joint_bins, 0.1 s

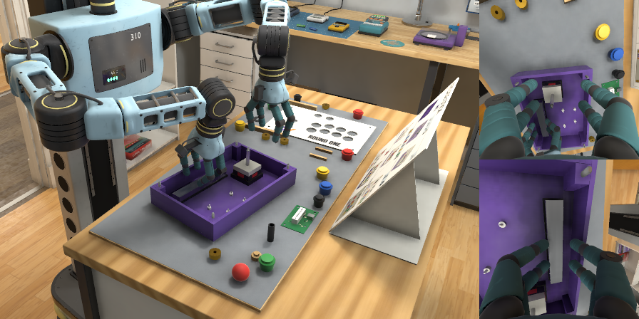R joints 85 24 -87 91 -81 95 70, 423 -45 59, -24 2 -97, -97 3 24, 29, tips 19 -22 130, 19 23 131, -19 23 131, -19 -23 130. L joints 110 33 -103 92 -75 86 49, 502 122 143, 3 0 -100, 99 -14 3, 62, tips 19 39 131, 19 -40 131, -19 -40 131, -19 39 131. Torso joints 657. Base. Camera 1082 -743 679, -52 68 -52, 78 63 3

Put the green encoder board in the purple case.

132 138 132 142 134 132 134 76 128 128 128 128 128 128 128 128 128 128 128 128 125 119 127 121 115 120 103 141 128 128 128 128 128 128 128 128 128 128 128 128 128 128 128 128
